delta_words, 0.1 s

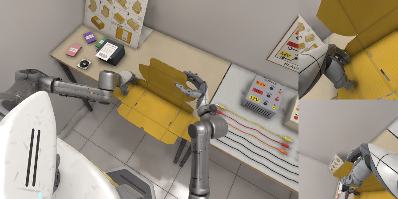R 123 704 481, -82 -6 58, 56 15 81, 49, tips 13 18 134, 25 83 135, 6 84 136, -11 84 132. L -123 933 587, 0 100 1, -50 1 -86, 64, tips 12 -10 134, 25 -89 135, 7 -90 135, -11 -91 131. Base. Camera 1751, -2 88 48, 100 2 0

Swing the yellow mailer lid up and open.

R right 19 down 4 away 34 tipnear 5 ccw 2 tipleft 4t500500500i500500500r500500500 L left 2 down 5 near 2 tipaway 0 close 1t500498501i500499500m500500501r500500500 B500500500
